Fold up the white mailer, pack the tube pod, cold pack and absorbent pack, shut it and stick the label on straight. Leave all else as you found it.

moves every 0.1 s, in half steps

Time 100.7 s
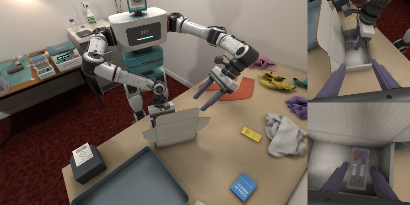C545 R502664351508593463402500480062e429569382 L545623365443581487478500598071e582579449

R505404512500488500500e477444500 L595526572503478497500
R513410522500474498500e468446502 L602526577503476497500
R521430532500458494500e462460503 L601528575505474497500
R532454545500442492500e458476502 L601530575507470496500
R538468553498434491500 L603528576508464494500
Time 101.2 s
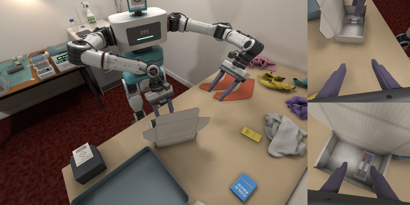C545 R505643357520592466411503455062e419557382 L569630384449583478457498590071e600582477

R538474553498432491500 L603528576506460493500
R536478553498430491500 L603530574506458493500e524486601
R533480550498430491500 L605530574508458494500
R528482544498432491500 L605528576508458494500
R527482542498432491500 L605530576508458494500
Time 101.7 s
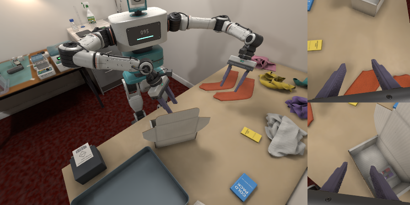C545 R516636373546588489464508407062e411559382 L601639408468588465423497563071e605579504

R524482543498430491500 L605530576508458494500
R522482543498430491500e505524497 L602528577508462494500
R522480543498432491500 L602528577506468493500
R522478545498430491500 L604530578505472495500
R523478549498430491500 L604530578505474495500
